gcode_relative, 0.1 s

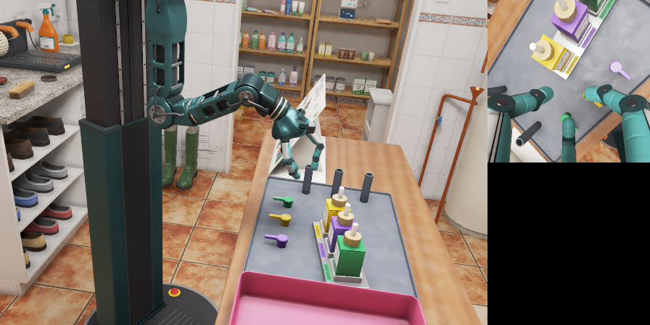R 444 98 185, 36 10 -93, -76 -55 -36, 46, tips 0 -32 152, 27 16 153, -27 16 152. Base. Camera 885 -862 692, -49 76 -44, 82 57 7

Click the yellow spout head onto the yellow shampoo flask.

G91 G1 X-5.9 Y-1.6 Z-24.9 A-1.7 B5.5 C0.6 S46.6
